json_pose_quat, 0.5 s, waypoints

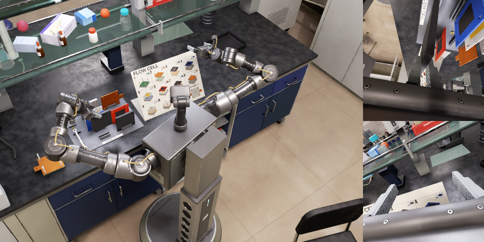R 404 -542 367, 93 -22 -29, -28 -94 -18, 110. L 503 151 230, -14 -60 -78, 97 -26 2, 11. Base. Camera -672 852 1710, 42 -50 -76, -74 -67 3
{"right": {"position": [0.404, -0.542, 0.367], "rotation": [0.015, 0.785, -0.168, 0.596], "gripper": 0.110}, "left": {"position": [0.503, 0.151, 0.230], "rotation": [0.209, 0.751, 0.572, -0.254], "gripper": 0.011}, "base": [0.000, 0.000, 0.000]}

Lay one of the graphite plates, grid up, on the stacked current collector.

{"right": {"position": [0.404, -0.541, 0.367]}, "left": {"position": [0.533, 0.275, 0.199], "rotation": [0.446, 0.771, 0.431, -0.144], "gripper": 0.000}}
